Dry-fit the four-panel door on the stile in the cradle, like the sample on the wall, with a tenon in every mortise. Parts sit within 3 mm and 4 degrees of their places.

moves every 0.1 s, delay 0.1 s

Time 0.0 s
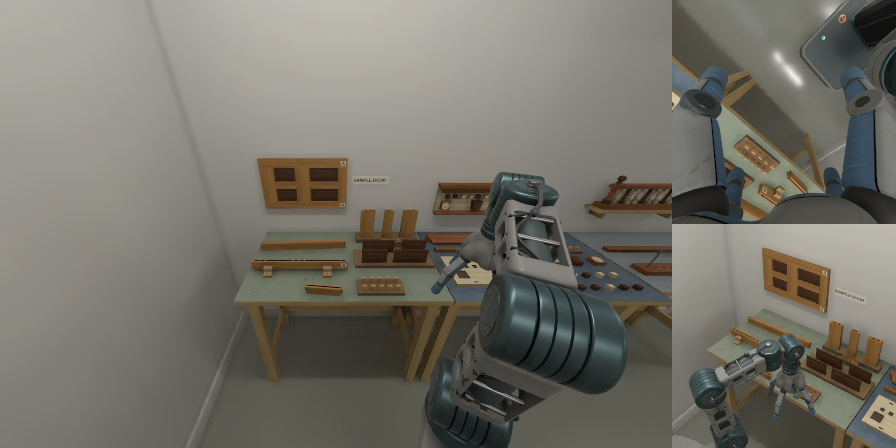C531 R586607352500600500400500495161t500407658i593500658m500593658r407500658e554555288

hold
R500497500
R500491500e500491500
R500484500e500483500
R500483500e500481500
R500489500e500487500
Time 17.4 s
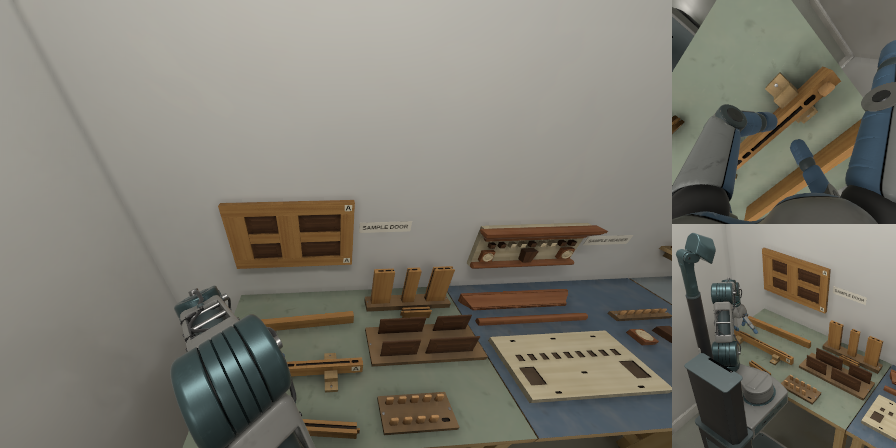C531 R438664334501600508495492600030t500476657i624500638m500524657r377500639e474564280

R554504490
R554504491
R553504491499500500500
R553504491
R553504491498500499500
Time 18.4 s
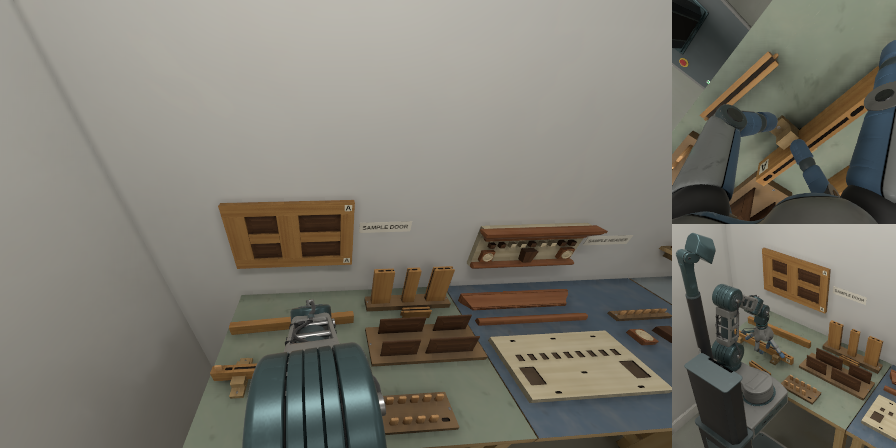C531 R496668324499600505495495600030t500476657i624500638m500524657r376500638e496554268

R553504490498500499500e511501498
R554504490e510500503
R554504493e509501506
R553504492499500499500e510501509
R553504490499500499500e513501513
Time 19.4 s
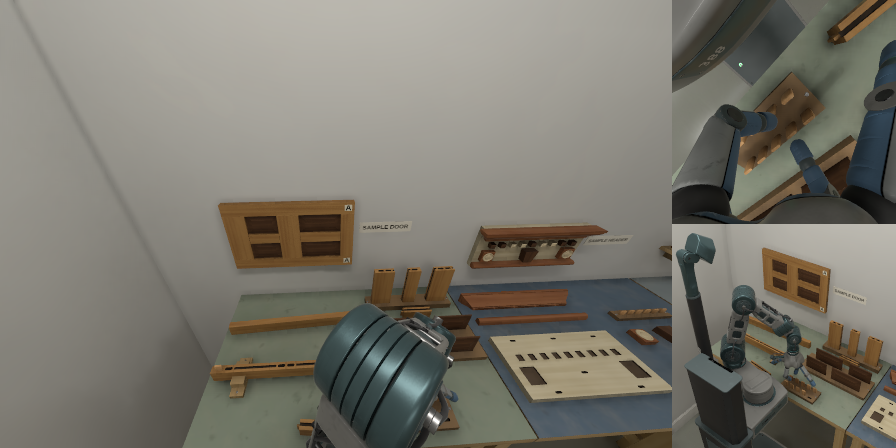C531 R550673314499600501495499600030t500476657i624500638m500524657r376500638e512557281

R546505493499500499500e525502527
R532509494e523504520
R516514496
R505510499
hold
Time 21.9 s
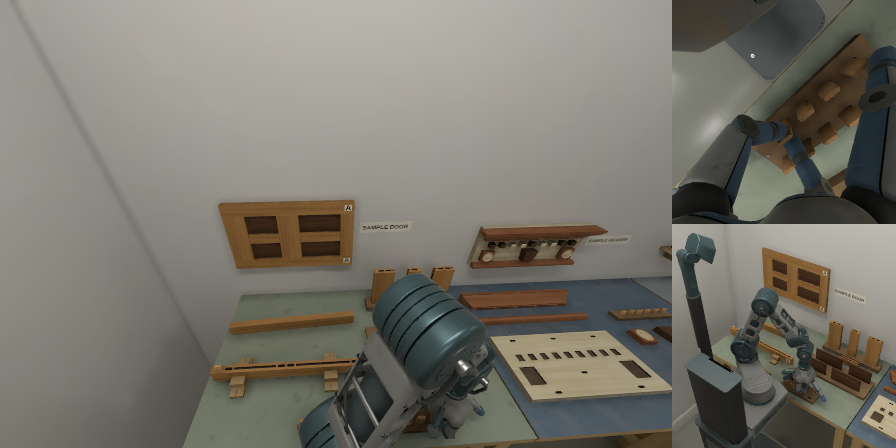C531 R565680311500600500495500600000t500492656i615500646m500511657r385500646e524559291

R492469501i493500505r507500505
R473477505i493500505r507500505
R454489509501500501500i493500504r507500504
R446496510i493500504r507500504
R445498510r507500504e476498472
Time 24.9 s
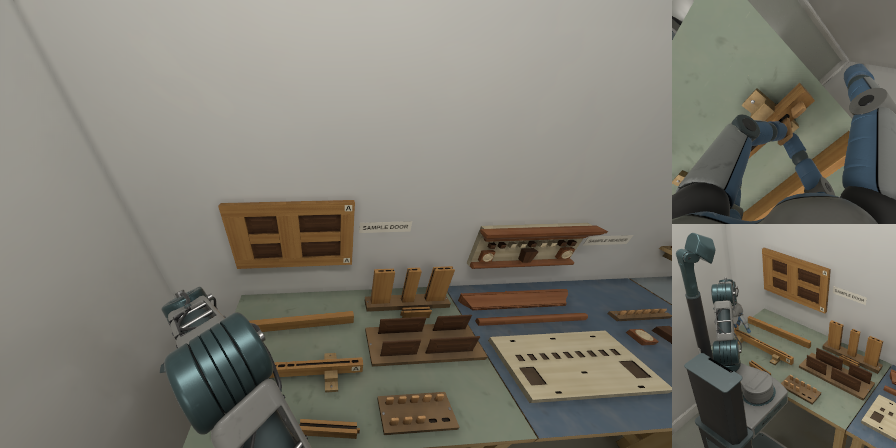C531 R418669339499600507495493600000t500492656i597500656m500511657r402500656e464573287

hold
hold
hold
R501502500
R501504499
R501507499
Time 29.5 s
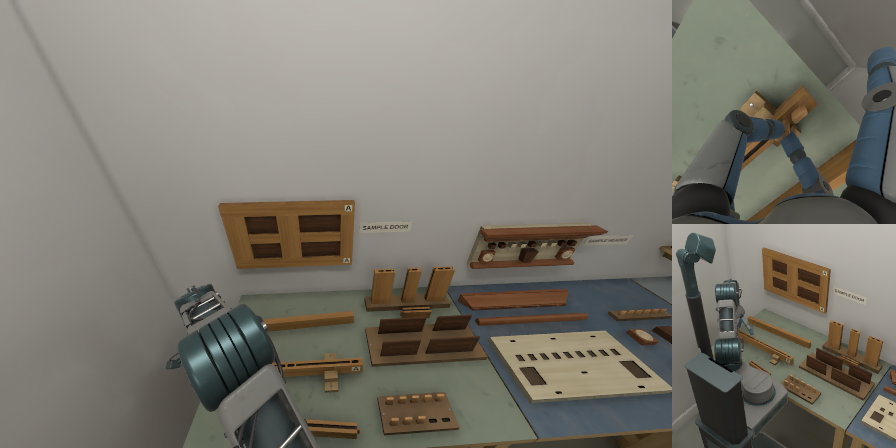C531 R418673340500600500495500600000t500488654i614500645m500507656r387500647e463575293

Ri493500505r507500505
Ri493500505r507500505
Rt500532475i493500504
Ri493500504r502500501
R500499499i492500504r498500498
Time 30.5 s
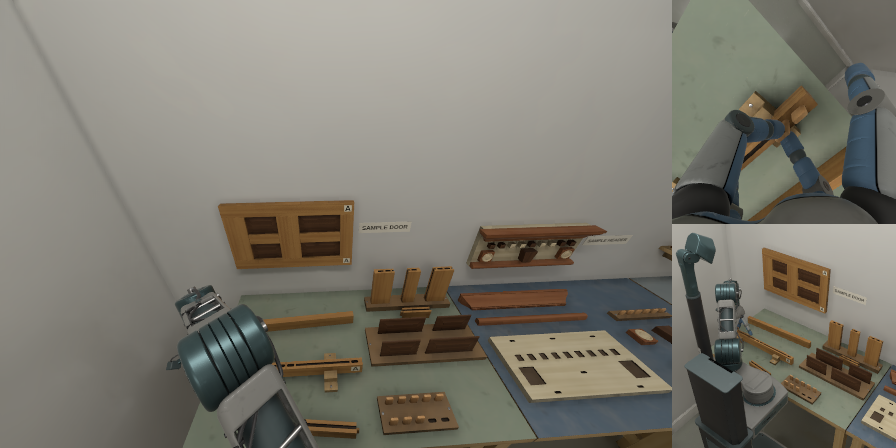C531 R418674340499600501495499600000t500488654i598500656m500507656r398500654e462576294

R502524497r502500501
R502520497r504500502
hold
hold
R501508499t500517489m500471478r499500500
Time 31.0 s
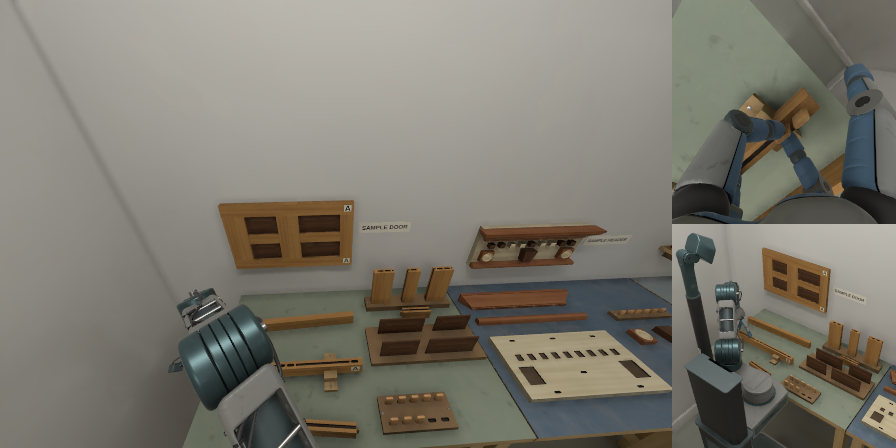C531 R418676340499600502495498600000t500488653i597500656m500507656r402500656e462576294

R500501500t500501500m500501500r498500499e499504500
R500500500t500498500m500502500
Rt500496500m500504500r499500499
Rt500489501i508500496m500512499r492500496
R501498501t500486503i515500491m500515500r485500491
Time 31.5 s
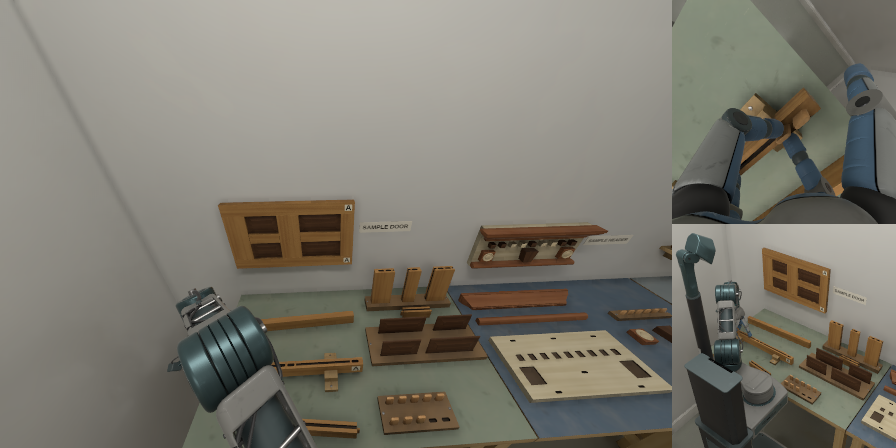C531 R418676340500600500495500600011t500483654i599500656m500513656r398500654e462577293

R501489501t500491503i515500491m500512501r485500491
R502480500t500499502i514500490m500506501r490500493
R509472499t500502501i514500490m500501501r493500495
R519469496i511500491r494500495
R535480493r494500495
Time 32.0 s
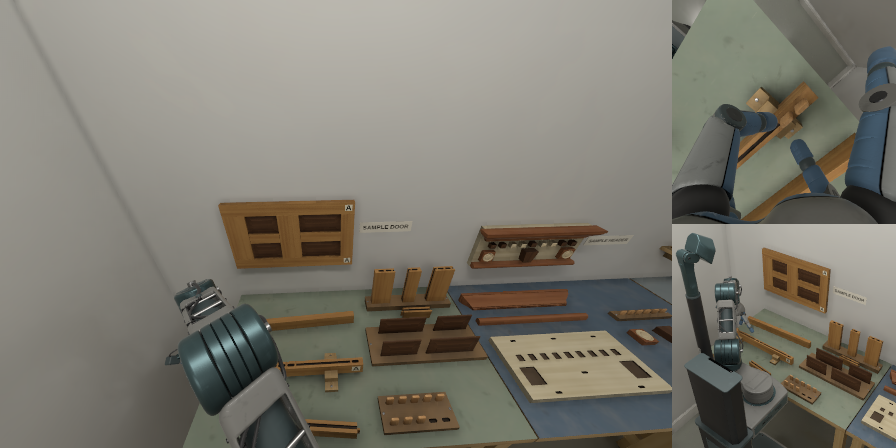C531 R422665339500600500495499600030t500476657i621500641m500525657r382500644e467571290

R549496490t500499500r495500495
R555504488r495500496
R556505488i501500499
R556505488
R556505489e523490483
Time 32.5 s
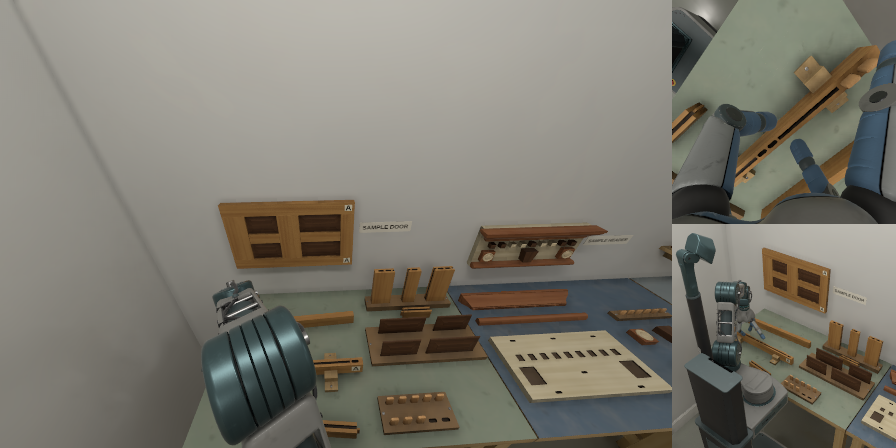C531 R451665333499600501495499600030t500475657i624500639m500524658r376500638e482561281

R555504489e522491482
R555504488e521491484
R555505489e519493487
R556505489
R556504488
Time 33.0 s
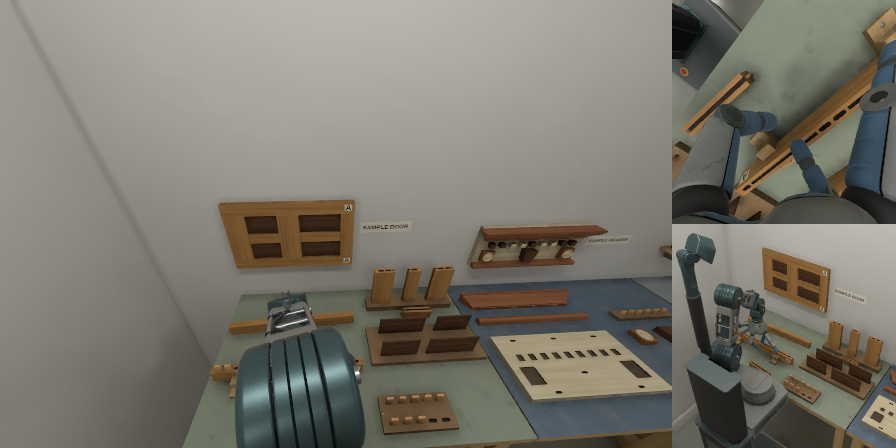C531 R480668327500600501495499600030t500475657i624500638m500524658r376500638e493556272

R555504488499500500500
R555505489
R555505489e512500496
R555504489e512501498
R556504488e512501502
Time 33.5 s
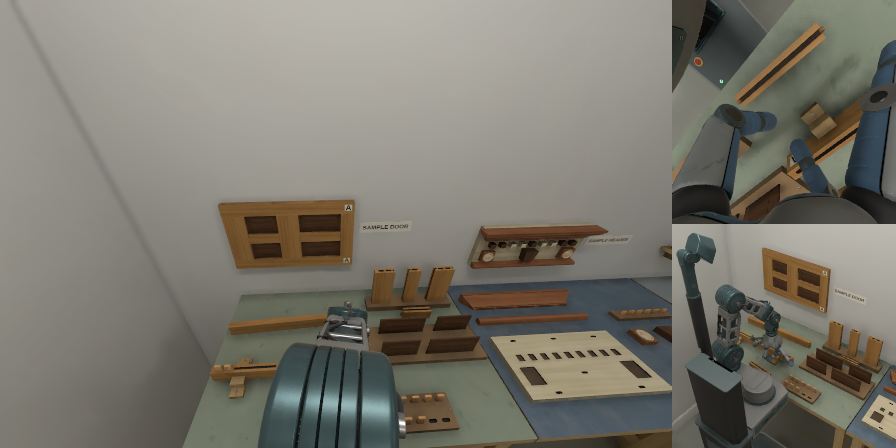C531 R510670320499600500495500600030t500475657i624500638m500524658r376500638e500555269

R556505490
R555505489
R555504489
R555505489
R554505490
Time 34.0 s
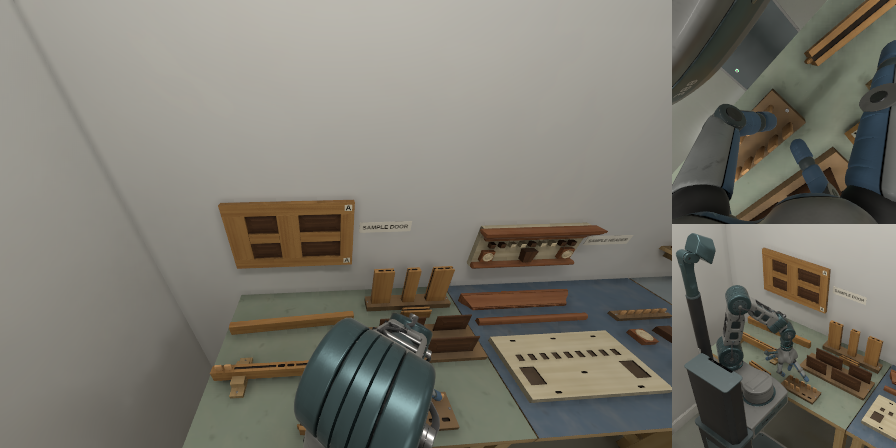C531 R540673314499600500495500600030t500475657i624500638m500524658r376500638e508556275

R550505490500500499500e520502523
R535510493e518502522
R518515497e516503517
R506510498
hold
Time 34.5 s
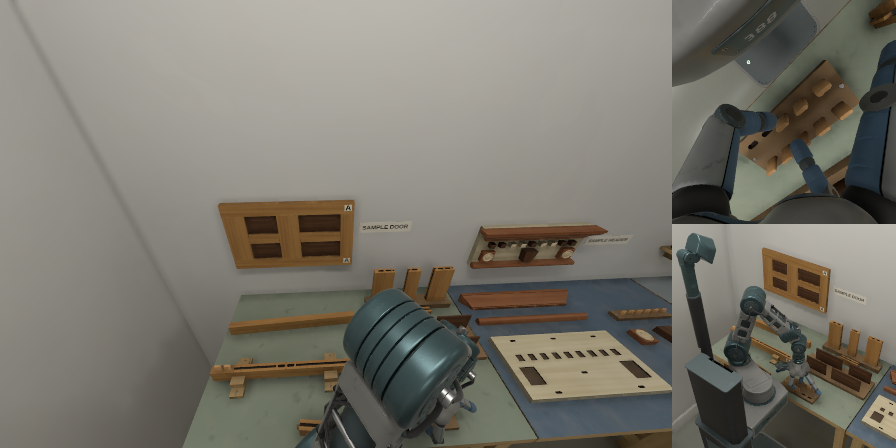C531 R556678310499600500495500600030t500475657i624500638m500524658r376500638e517558284

hold
hold
hold
R501505500t500504500m500495500
R502509500
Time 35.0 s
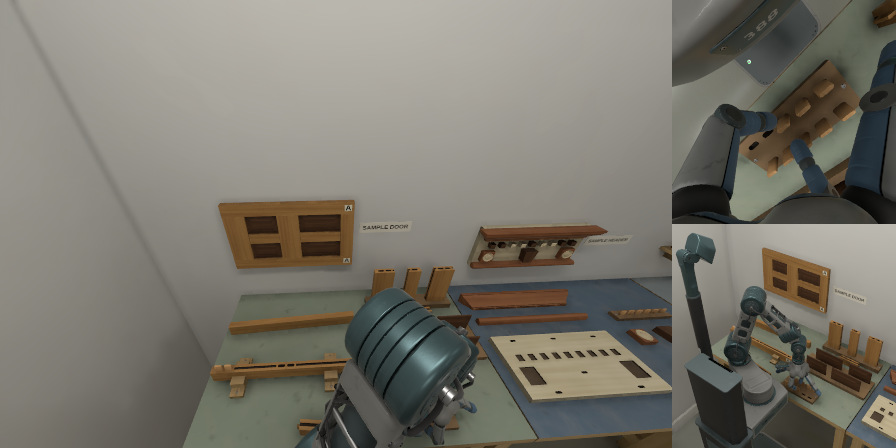C531 R556679311500600500495500600029t500476657i624500638m500524658r376500638e518558285

R501511501t500504500m500495500
R500511501t500504500m500494500
R500509500t500504500m500495500
R500505499t500504501m500494500
R500502500t500504500m500494499
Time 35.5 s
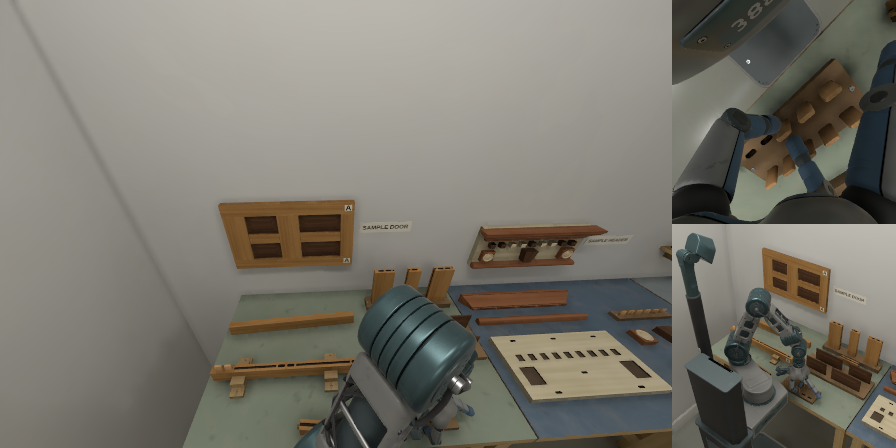C531 R556683311500600500495500600014t500482657i624500638m500516658r376500638e521560287

R500501500t500505500m500494500
Rt500506500m500495500
Rt500505500m500495500
Rt500507496m500489494
Rt500521485i497500503m500467474r503500503
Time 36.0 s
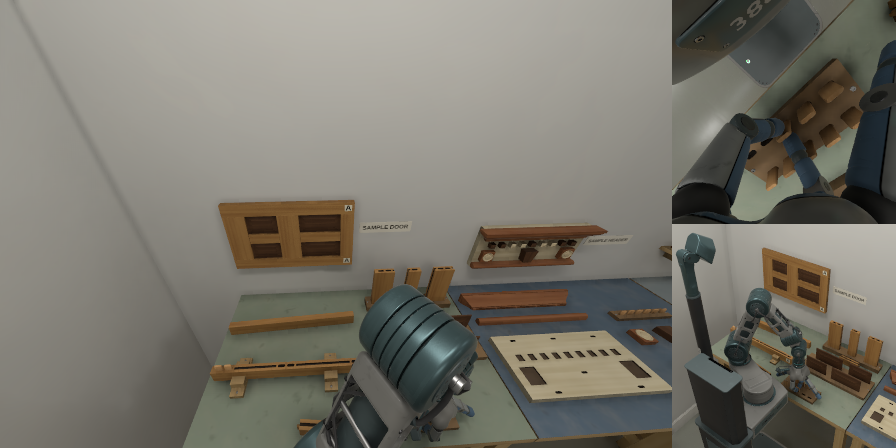C531 R556684311500600500495500600004t500488658i624500638m500511659r376500638e521560287

Rt500532473i494500505m500452451r506500506
R500498500t500535470i493500506m500450445r507500506
R500491500i493500506r508500506
R500482500t500533472i493500505r507500506
R498472502i493500505r507500505
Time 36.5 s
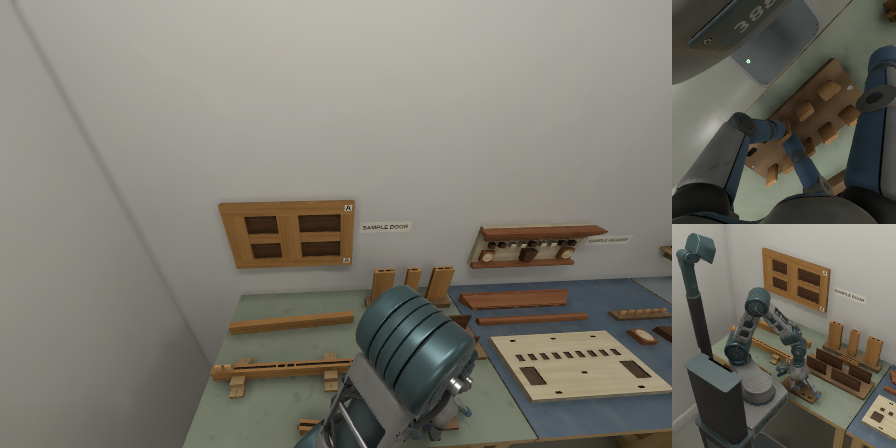C531 R556678311500600500495500600000t500490655i614500646m500509657r386500646e518558285

R493468506t500533473i493500505r507500505
R480476518501500500500i493500505r506500504
R466487530i493500505m500451445r506500504
R458493535501500501500
R455494533i499500500r504500502
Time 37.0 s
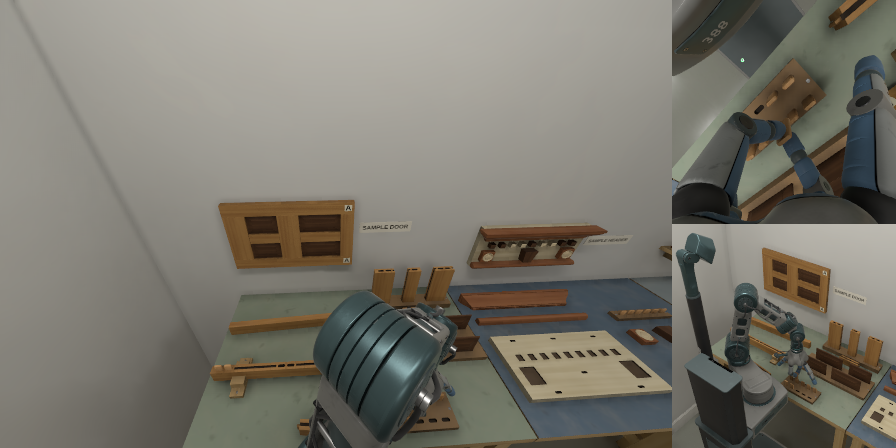C531 R543669322500600501495499600000t500490655i606500652m500509657r394500652e508555281

R452494526502500500500i503500498
R448494520
R446493514i498500501m500450444r503500502
R446493510501500501500t500533474i498500501r504500502
R445493508502500501500
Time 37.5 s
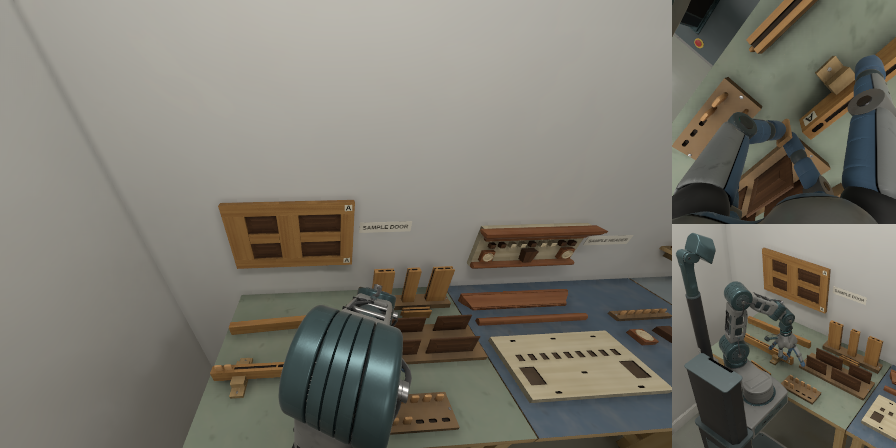C531 R515665332501600503495497600000t500490655i606500652m500509657r398500654e500555276

R445493508i498500501r501500501
R445493508i497500501r502500501
R445493508501500501500
R445493508i497500502m500450443r499500499
R445493507i495500502r499500499
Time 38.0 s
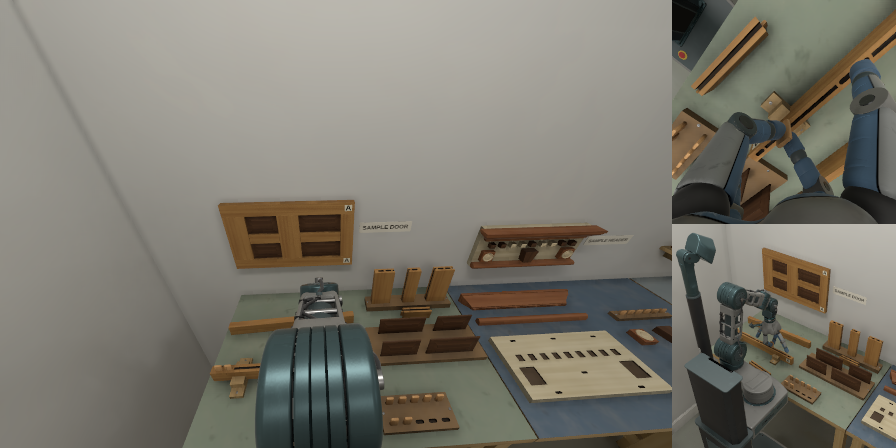C531 R485662337500600505496495600000t500490655i602500654m500509657r401500655e494555275

R445493508r501500500e484507506
R447495508501500501500i498500501
R454505506502500501500t500532474i498500501r503500501
R465515506503500501500
R481521504
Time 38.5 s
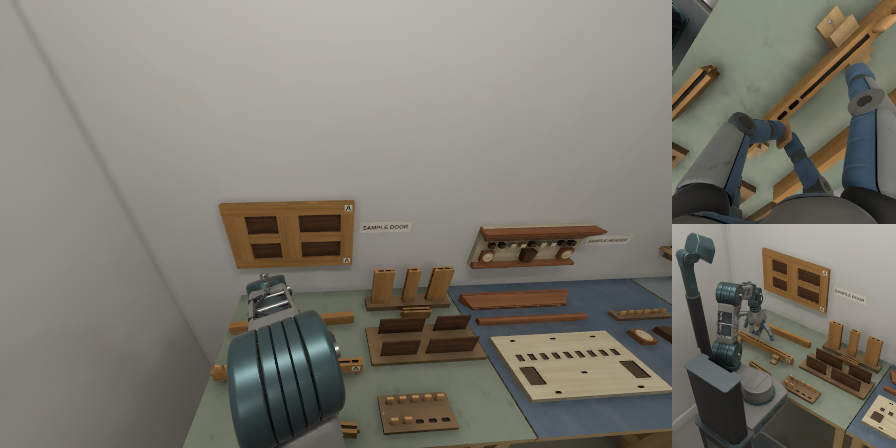C531 R460663340500600507496493600000t500490655i598500656m500509657r403500656e485560280

R494521501
R500514500
hold
hold
hold
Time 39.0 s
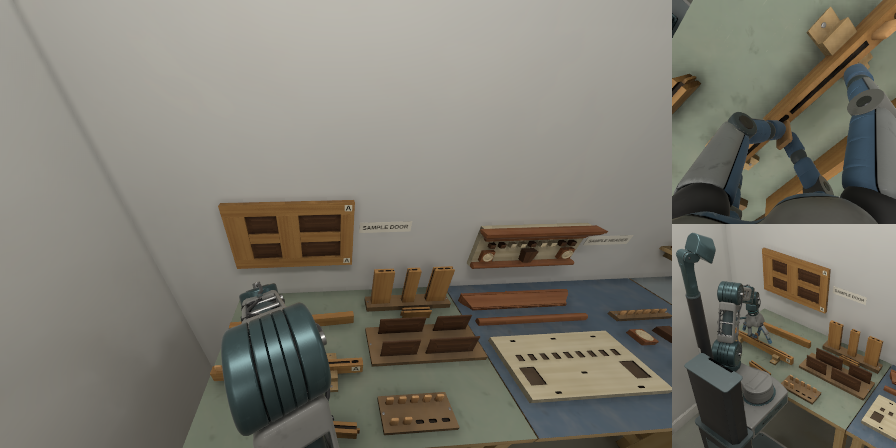C531 R458669341499600508496492600000t500490655i597500656m500509657r403500656e483561283

R501505501
R501511501
R501512501t500532475m500450442
R501509500
R500507500500500499500
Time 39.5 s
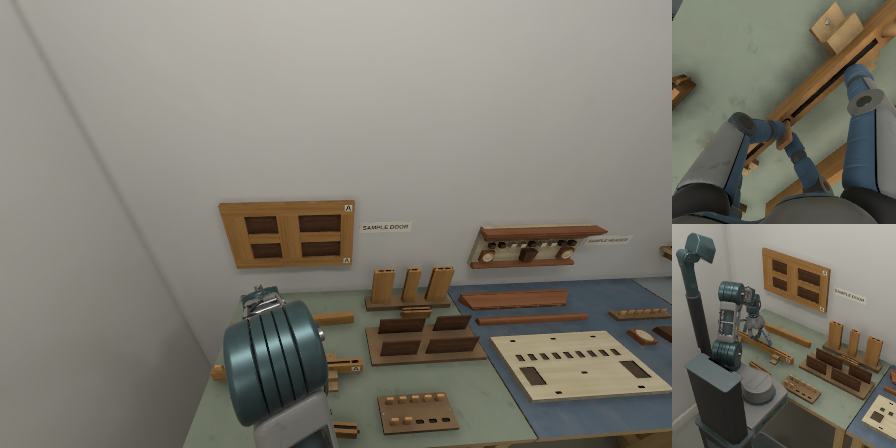C531 R458673341499600508496492600000t500490655i597500656m500509657r403500656e482563285

R500508499
R500511499
R501515498
R501517498t500533472m500451446
R501518497
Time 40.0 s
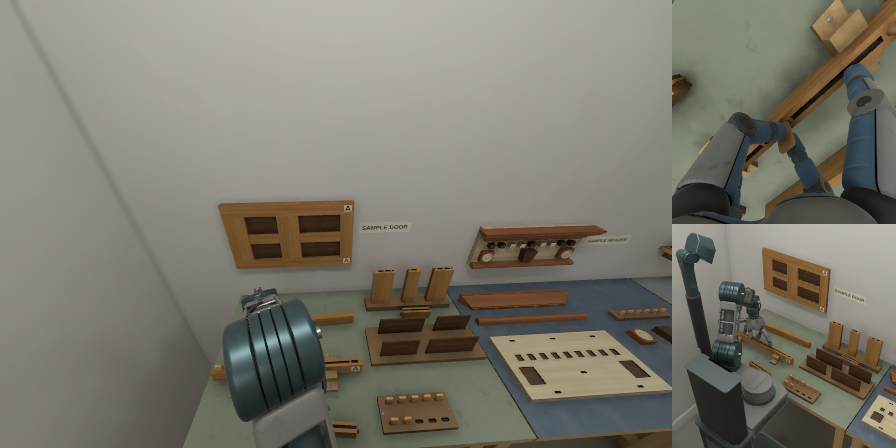C531 R458675342500600508496492600000t500495651i597500656m500513658r403500656e481564287

R501516496t500527479m500447443
R501513498500500499500t500524482m500445441
R501513498
hold
hold
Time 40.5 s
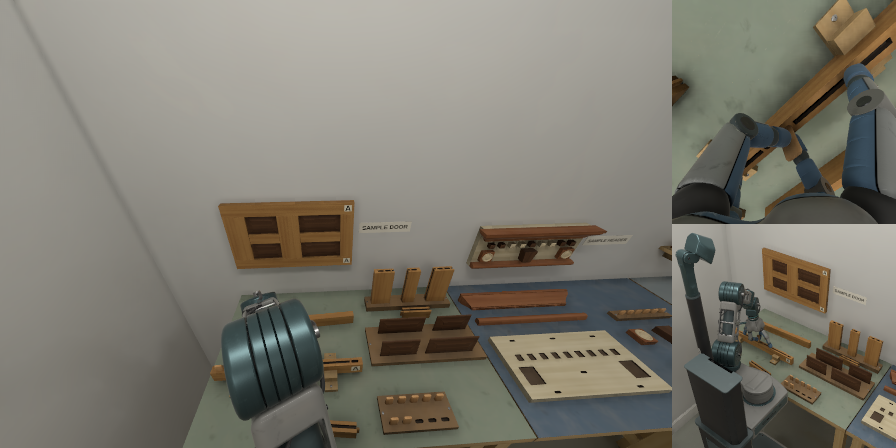C531 R458677341500600510495490599000t500498648i597500656m500515659r403500656e481564287

R500506499t500512492m500465476
R500501500t500501500m500501500
R500500500t500498500m500502500
Rt500496500m500504499
Rt500485504i508500496m500510498r492500496
R500499500t500478507i515500491m500510497r483500490
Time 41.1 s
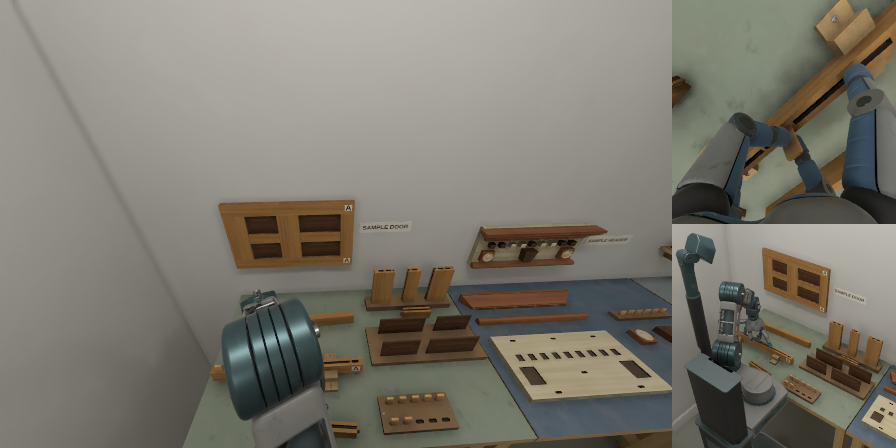C531 R458676341501600508496492600009t500493649i598500656m500520659r402500655e481564287

R500491500t500482507i521500487m500506498r482500489
R501481500t500492505m500501499r483500488
R505471499i512500491r487500491
R513467496499500500500i508500494m500498500r491500493
R529479491498500500500t500500501i505500495m500499500
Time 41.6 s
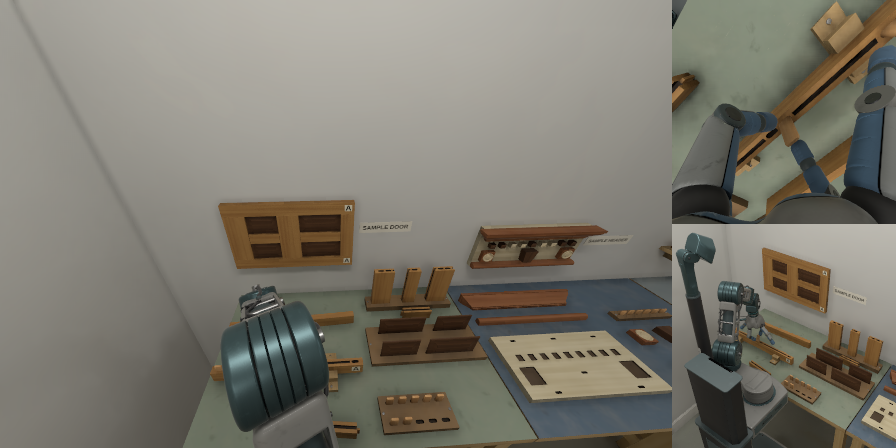C531 R459667340501600508496492600031t500476657i620500642m500526657r380500641e485560281

R542497486r498500498
R549506484498500500500
R550507483i501500499
R550507483498500500500
R550506483
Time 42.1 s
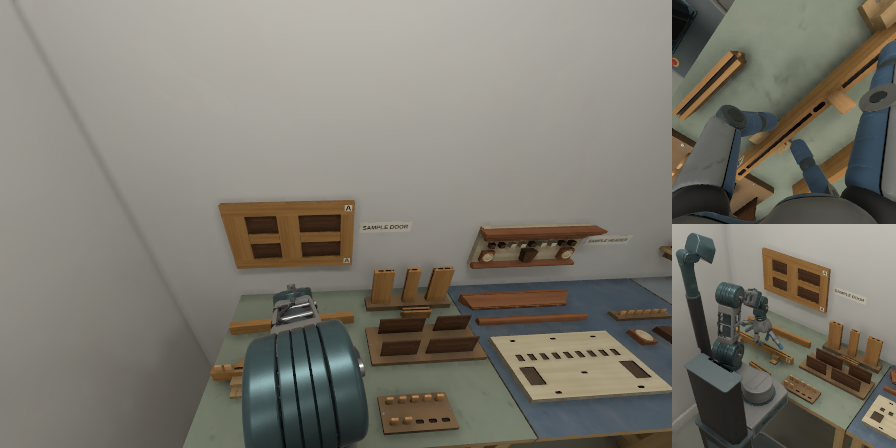C531 R483666332500600506495494600030t500476658i623500639m500525657r376500638e494555273

R550506483
R549506483498500499500e509501491
R549507483
R550506483
R550506484499500499500
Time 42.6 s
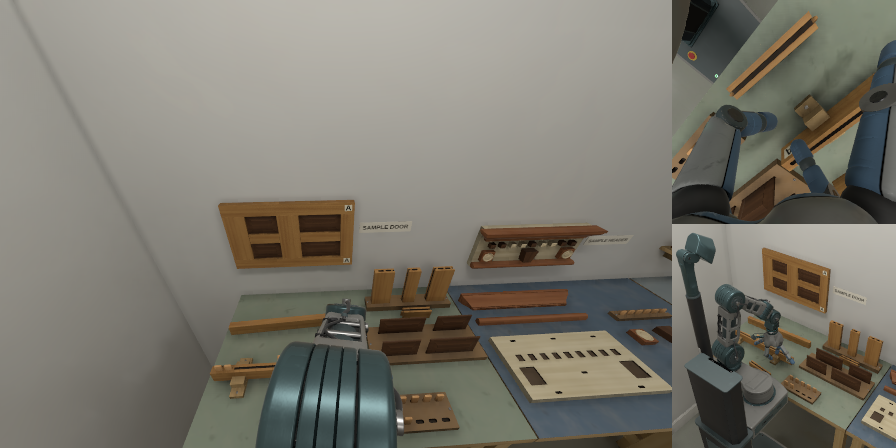C531 R509669323500600503495497600030t500476658i624500638m500525657r376500638e499555270

R550507484498500499500
R550507483498500500500
R549506484
R547506485499500499500
R543507486498500499500
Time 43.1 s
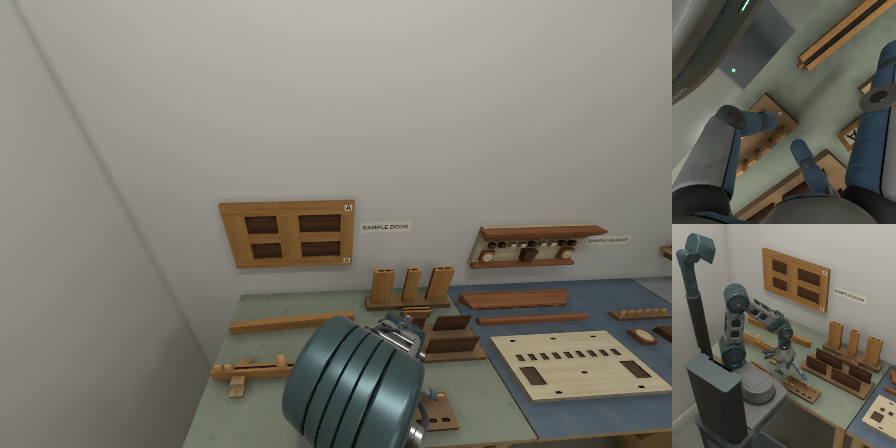C531 R536673314499600502495498600030t500476658i624500638m500525657r376500638e506555275

R530511490
R515514495
R505510498
hold
hold
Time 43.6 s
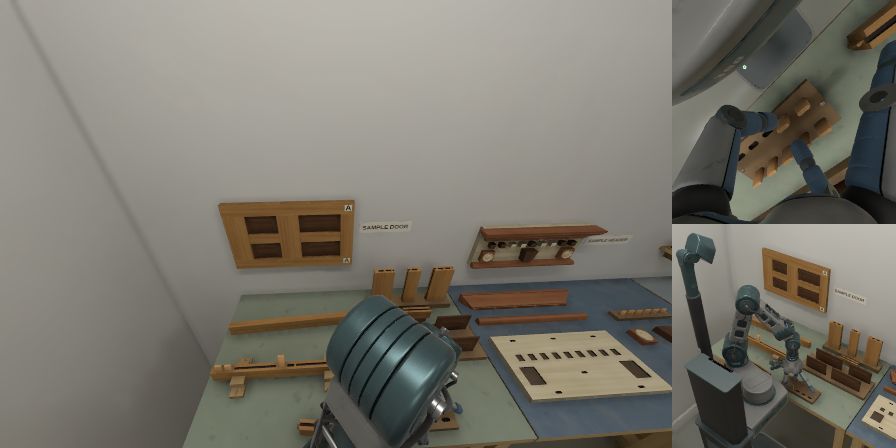C531 R547678310499600500495500600030t500476658i624500638m500525657r376500638e512557281

hold
R500505500t500505500m500495500
R500509500
R500511500t500506500m500495500e508505503
R500511500t500506500m500495500
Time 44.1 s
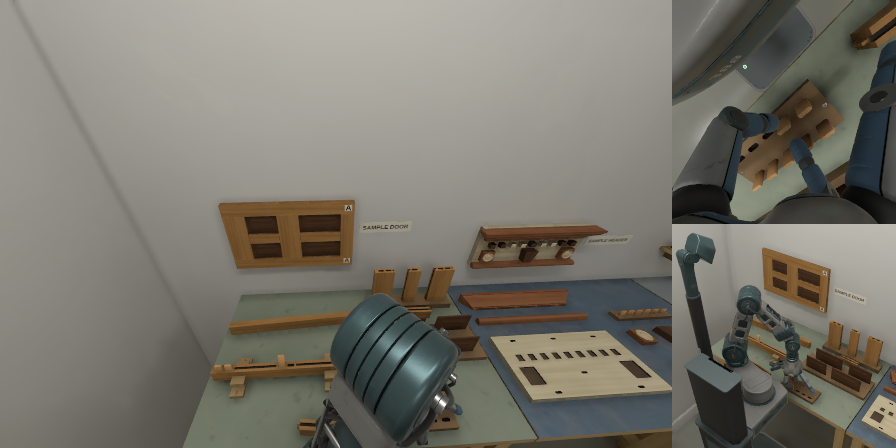C531 R547680310500600500495500600022t500480658i624500638m500521657r376500638e514558282

R500509499t500506500m500495500
R501506501t500506500m500495500
Rt500506500m500495500
Rt500506500m500495500
Rt500506500m500495500
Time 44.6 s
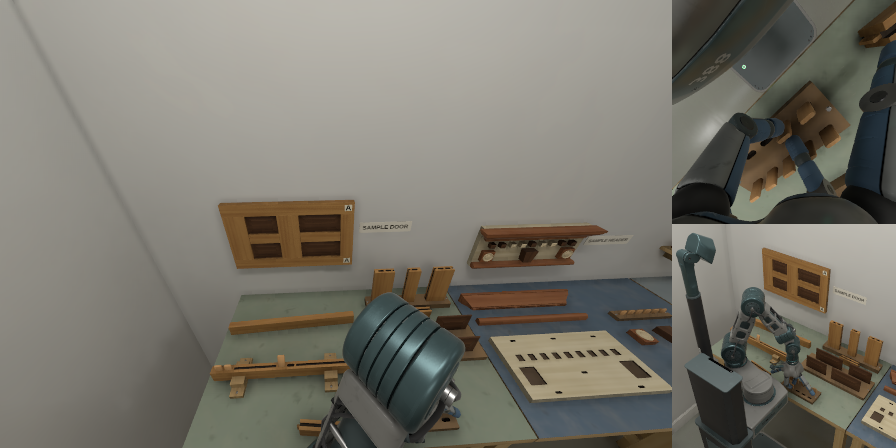C531 R547684310500600500495500600007t500489658i624500638m500515658r376500638e516559284

Rt500508495m500489494
Rt500522484i497500502m500467476r503500502
Rt500533471i494500505m500452453r506500505
Rt500536468i493500506m500450446r507500506
R500499500i493500505r507500505
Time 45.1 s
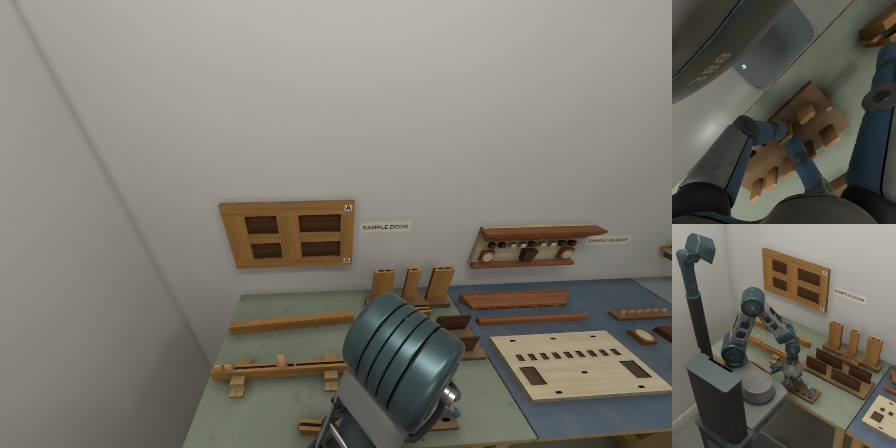C531 R547684310500600500495500600001t500492656i620500641m500512657r380500641e516559283

R500492500t500535470i493500505r507500505
R500483500i493500505r507500505
R500474499i493500505r507500505
R498467500i493500505r507500505
R490464504501500500500i493500504r507500504
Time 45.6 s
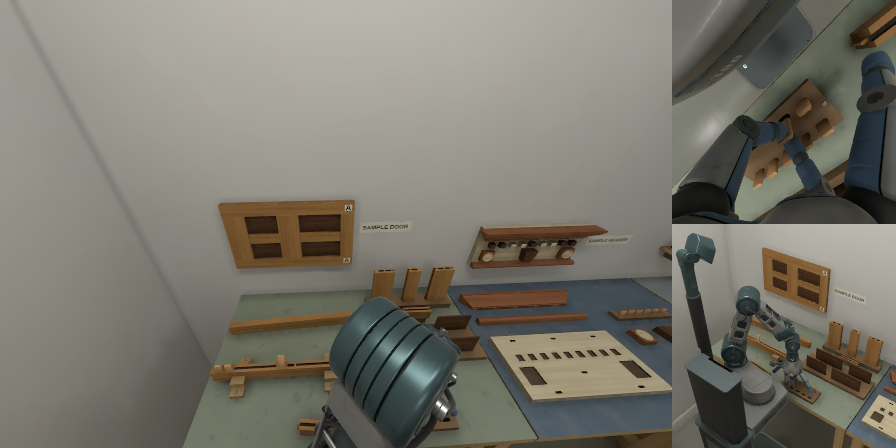C531 R547675310500600500495500600000t500493656i610500649m500512657r390500649e509556277

R478465508i493500504r507500504
R465478513501500501500i493500504r507500504
R455493517501500501500i493500504r507500504
R450501518
R449502518501500501500
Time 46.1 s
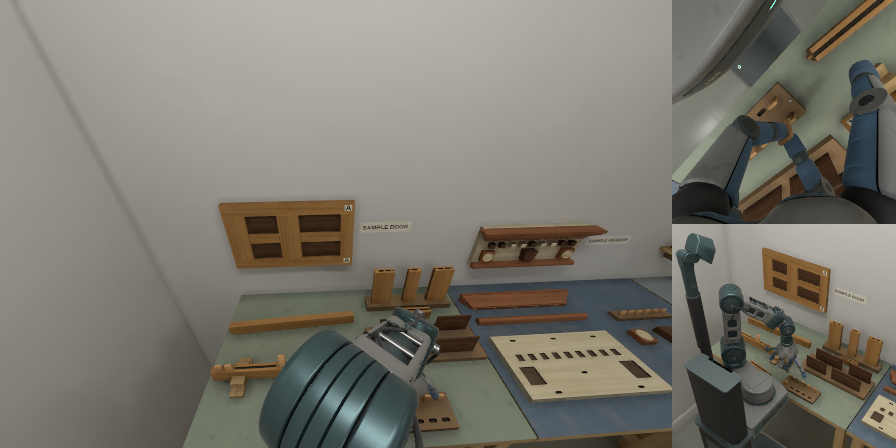C531 R528664317500600502495498600000t500493656i599500655m500512657r401500655e499554267

R450502518
R450502519502500501500e501502499
R450502520e500503503
R450502518
R450502519
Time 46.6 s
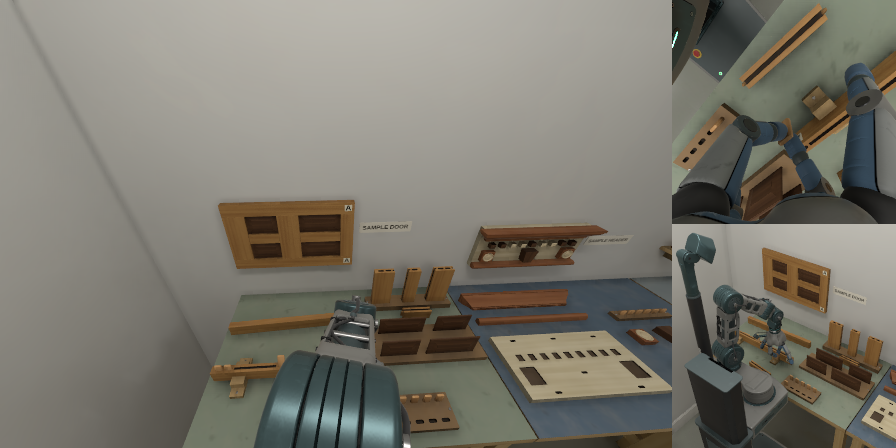C531 R501664328500600504495496600000t500493656i598500656m500512657r402500656e498555269

R450502519502499501500
R450501518
R451501518502500501500
R453502518
R456503517t500534471m500450446
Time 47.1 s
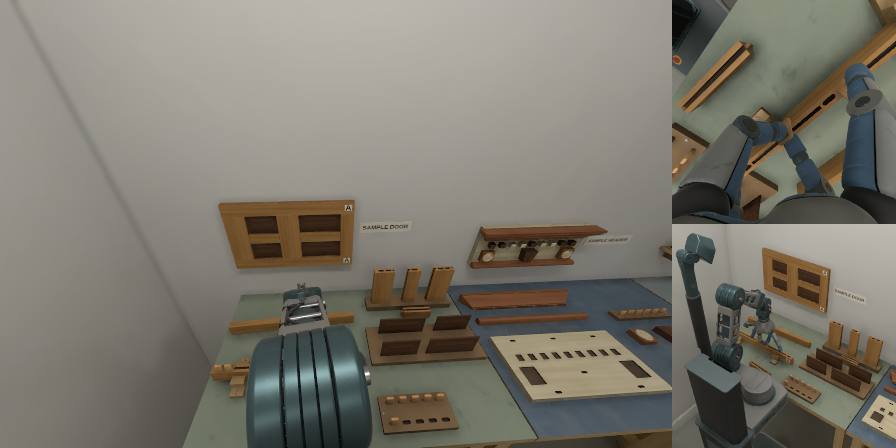C531 R477665336500600505495495600000t500493656i598500656m500512657r402500656e490558277

R469507512
R483510507
R493507503501500501500
hold
hold
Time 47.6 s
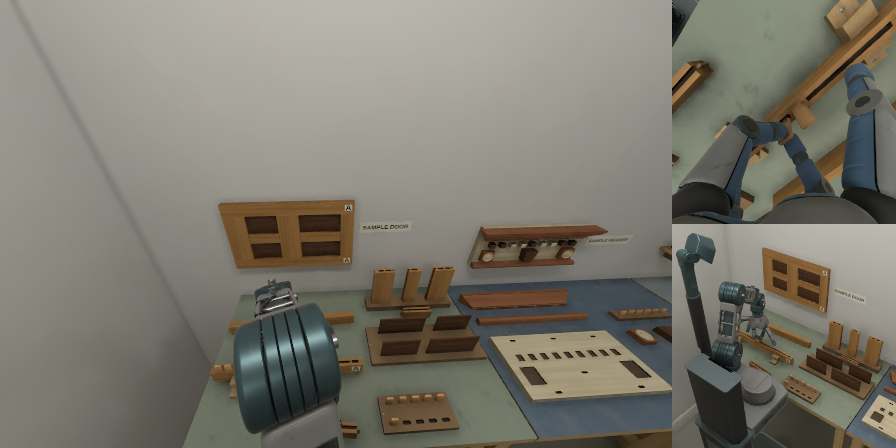C531 R465668341499600506495494600000t500492656i598500656m500512657r402500656e486561283

R501500500
hold
hold
R501502500
R501505501
R500507501501500500500
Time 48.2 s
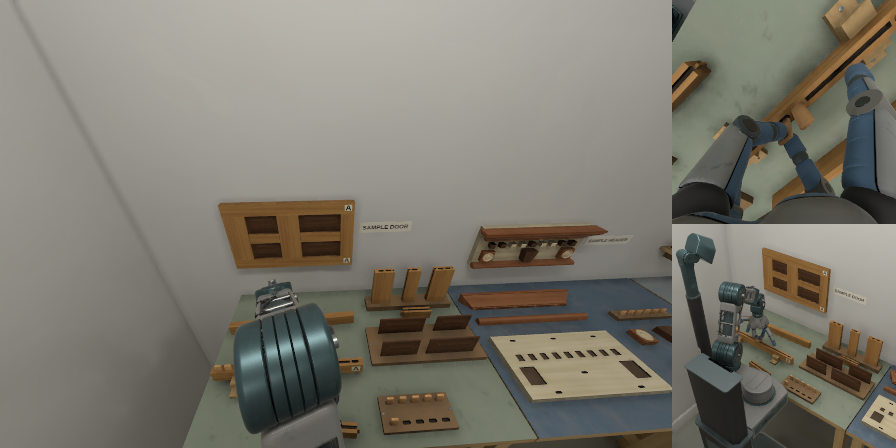C531 R465670341499600506495494600000t500492656i598500656m500512657r402500656e486561284

R500507500
R500507498502500499500
R501508498502500499500
R501512498
R501514498
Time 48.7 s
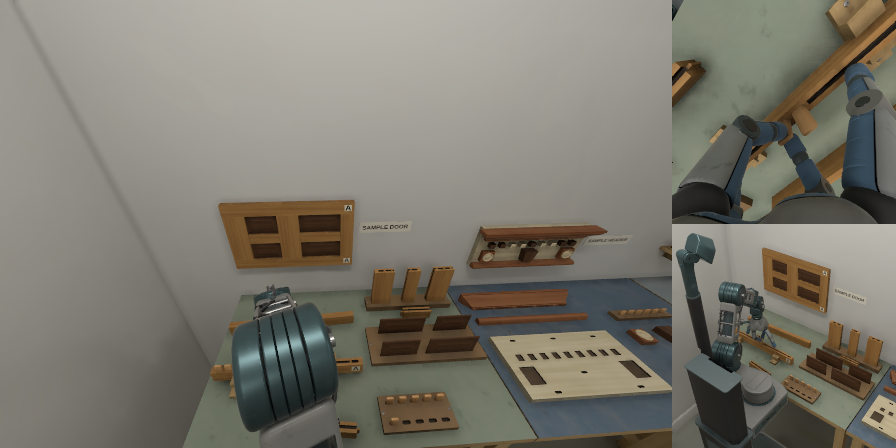C531 R465672341499600509495491599000t500493656i598500656m500512657r402500656e485561284

R501516498500500500500
R501519498t500533472m500450445
R501520498e496509507
R501518498t500535470m500451448
R501518498
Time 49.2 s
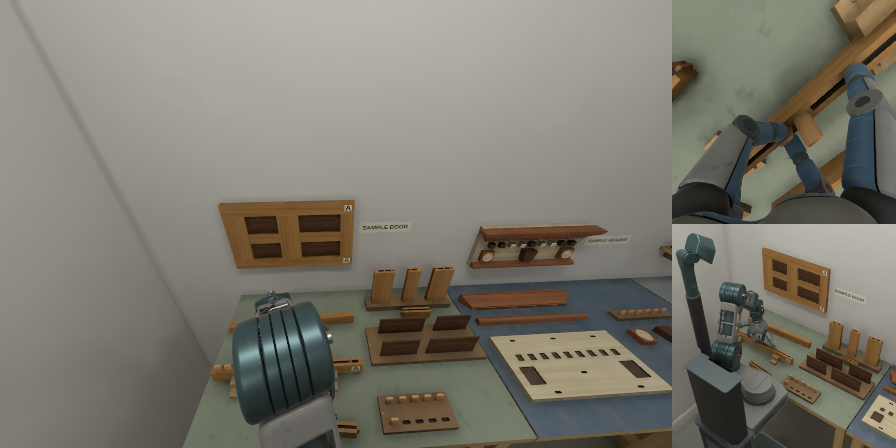C531 R464677342499599511495489599000t500493655i598500656m500512657r402500656e484563286

R501518498
hold
hold
R501509499t500518488m500469479
R500502500t500499500m500499500
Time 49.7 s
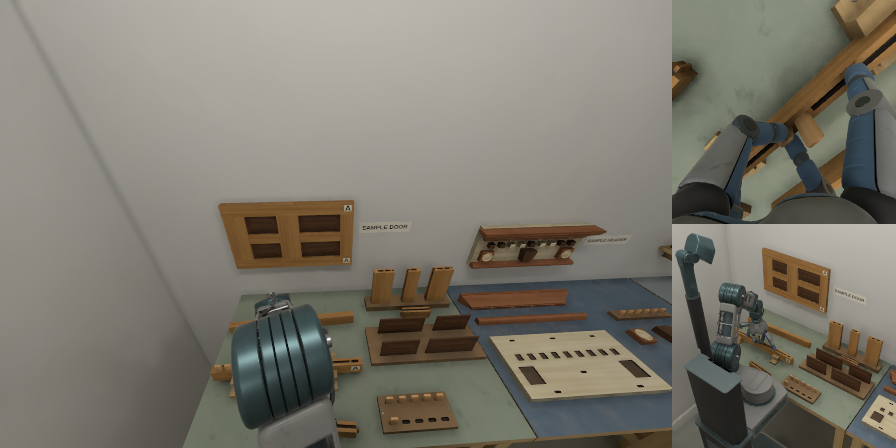C531 R464676342499599511495489599000t500494654i598500656m500513656r402500656e484563285

R500500500t500498500m500502500
Rt500496500m500504500
Rt500487500i507500496m500510499r493500496
R501499500t500483502i515500491m500512500r485500491
R501491500t500488502i515500491m500508500r485500491
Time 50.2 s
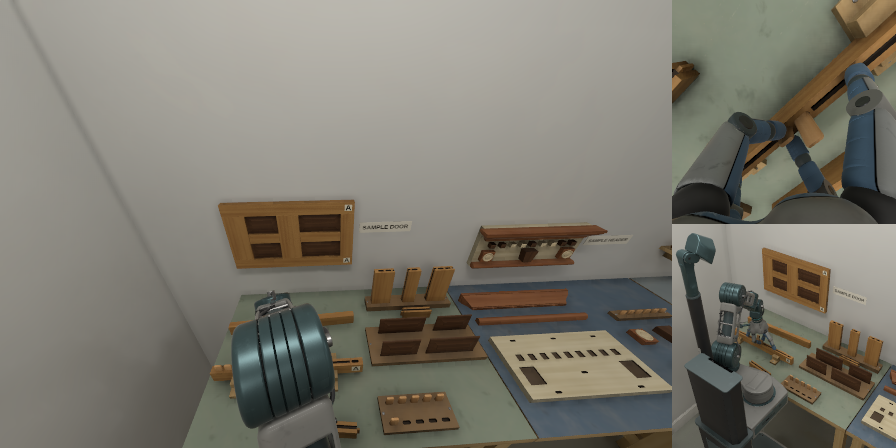C531 R465676341499600509495491599017t500484655i601500654m500520657r399500654e485563285

R501482500i514500490m500502501r486500490
R504472499499500500500t500499501i513500490r487500490
R510467496i511500492r489500491
R525479490499500500500r493500494
R539497484498500500500i504500497r496500497
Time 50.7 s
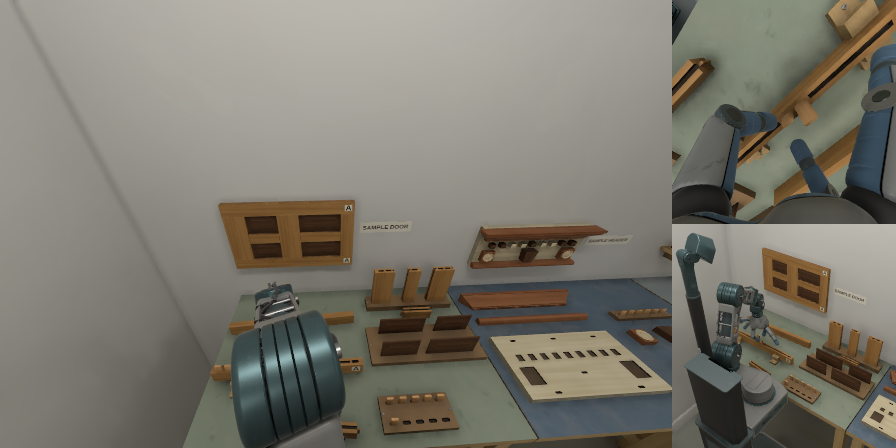C531 R468664339499600509495491599030t500476657i622500640m500524658r379500640e490558276

R546507481
R547508480498500499500
R547507480498500499500
R547507481498500499500
R547508481498500499500
